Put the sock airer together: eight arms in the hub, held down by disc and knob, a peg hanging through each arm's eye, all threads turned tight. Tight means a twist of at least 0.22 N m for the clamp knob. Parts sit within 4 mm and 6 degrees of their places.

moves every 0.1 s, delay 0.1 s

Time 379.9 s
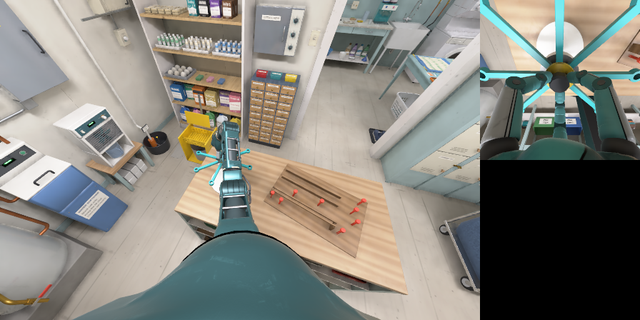C553 R476667385499600500562500421028t500477653i519511652m481511652e494621307 E503552

R499499501500523500500
R500499501500515500500
R500499501500508499500
hold
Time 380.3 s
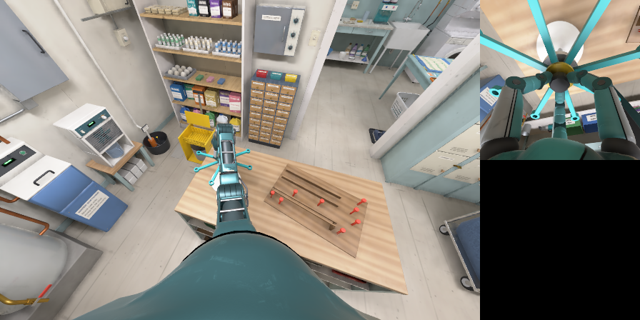C553 R476667385500600500539500408028t500477653i519511652m481511652e491623305 E503552

Ri476485485m524484484
R500499501500502500500i476485485m524484485
Rt500518492i481488489m519488489
Rt500506498i493496497m507496497
Rt500499500i499500500m499500500
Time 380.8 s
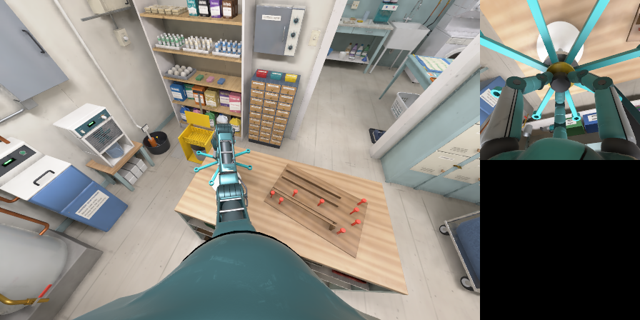C553 R475667385500600500538500408029t500478652i521512652m481511652e491623305 E503552

Rt500498500i500500499
Rt500497500i500500499m499501500
Rt500497500i501501500m499501500
R501499500t500494500i504502500m496502500
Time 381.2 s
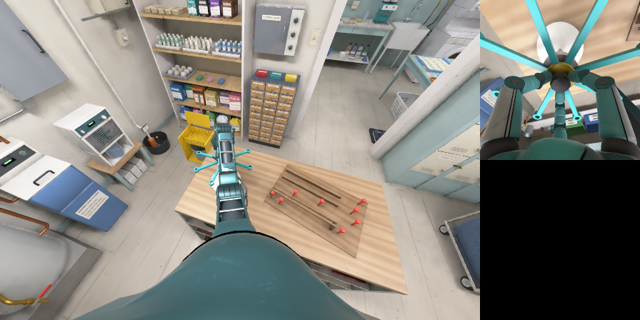C553 R476667385500600500537500407033t500475653i522513652m478513653e491623305 E503552

R500494500t500494500i506503500m495503499
R500488500i504502500
R500486499m498501500
R500488499
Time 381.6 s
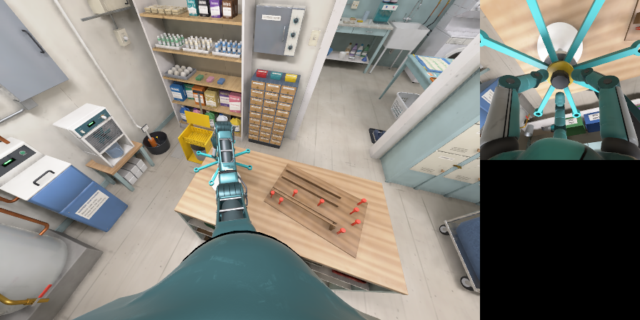C553 R476664385500600500537500407044t500469653i526515652m473515652e491623305 E503552

R500493500
hold
R500500500
hold
Rt500503500i498499500m502499500
